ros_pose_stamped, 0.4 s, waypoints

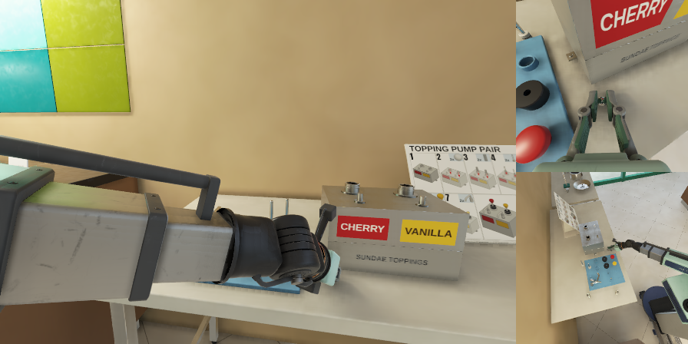R 582 508 803, 36 72 -59, 90 -44 0, 14. Base. Camera 507 38 1100, -16 97 -19, 99 16 1
pose: {position: {x: 0.5819, y: 0.5077, z: 0.8029}, orientation: {x: -0.757, y: -0.472, z: -0.385, w: 0.239}}
gripper: {position: 0.0145}
base: {forward: 0.0000, left: 0.0000, turn_left: 0.000}

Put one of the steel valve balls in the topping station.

pose: {position: {x: 0.5951, y: 0.5197, z: 0.9588}, orientation: {x: -0.752, y: -0.469, z: -0.393, w: 0.244}}
gripper: {position: 0.0099}
